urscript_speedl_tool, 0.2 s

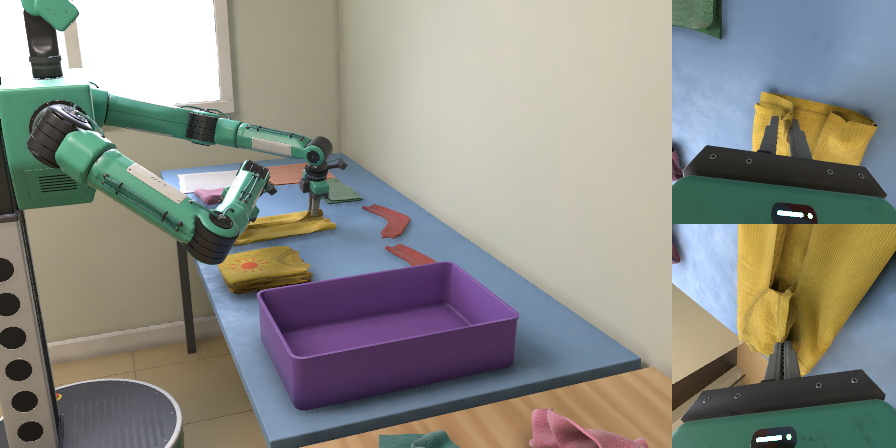R -320 696 1895, -43 83 35, 65 55 -53, 3. L -83 709 2078, -10 97 24, 36 26 -90, 17. Base. Camera 740, -1 34 94, 100 2 0

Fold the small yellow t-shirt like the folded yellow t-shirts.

speedl(in_tool([-0.004, 0.004, -0.004, -0.01, 0.01, 0.00]), a=5) # right
rq_move(205) # right
speedl(in_tool([0.002, 0.008, -0.006, -0.02, -0.01, 0.00]), a=5) # left
rq_move(205) # left
set_base([0.000, 0.000, 0.00])
